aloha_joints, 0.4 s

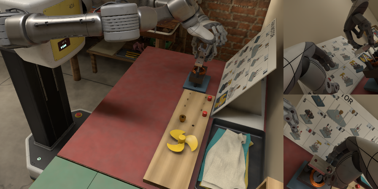R joints 103 18 -89 91 64 -77 99, 662 167 140, 0 0 -100, 100 1 0, 25, tips 15 30 134, 26 71 135, 7 71 135, -11 46 60. L joints 26 68 -18 102 124 -27 -43, 690 326 119, 45 -58 -69, -54 43 -72, 39, tips 14 -23 134, 25 -79 136, 7 -79 135, -11 -80 132. Torso joints 564. Base. Camera 785 -778 677, -30 72 -63, 92 39 1
[0.448, 1.191, -0.315, 1.776, 2.171, -0.475, -0.757, 0.38, 0.014, -0.023, 0.134, 0.025, -0.079, 0.136, 0.007, -0.079, 0.135, -0.011, -0.080, 0.132, 1.793, 0.319, -1.551, 1.580, 1.124, -1.338, 1.729, 0.24, 0.015, 0.030, 0.134, 0.026, 0.071, 0.135, 0.007, 0.071, 0.135, -0.011, 0.046, 0.060, 0.564, 0.000, 0.000, 0.000]

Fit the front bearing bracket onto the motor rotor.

[0.448, 1.191, -0.315, 1.776, 2.171, -0.475, -0.757, 0.38, 0.014, -0.023, 0.134, 0.025, -0.079, 0.136, 0.007, -0.079, 0.135, -0.011, -0.080, 0.132, 1.788, 0.318, -1.553, 1.582, 1.119, -1.337, 1.732, 0.10, 0.017, 0.050, 0.128, 0.024, 0.061, 0.132, 0.007, 0.062, 0.131, -0.011, 0.046, 0.060, 0.564, 0.000, 0.000, 0.000]
